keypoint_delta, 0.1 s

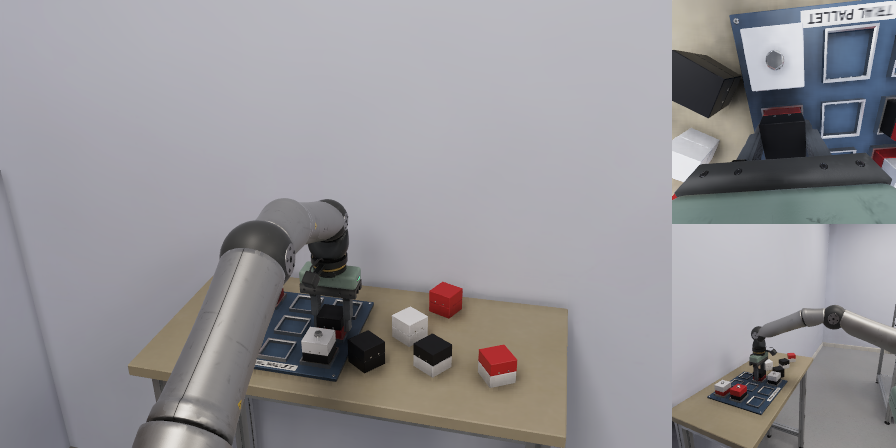R -37 742 1176, 0 100 2, -96 0 30, 50. Base. Camera 775, -2 41 91, 100 4 0

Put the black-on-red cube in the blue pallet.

R500501500519500494481500506 B500500500
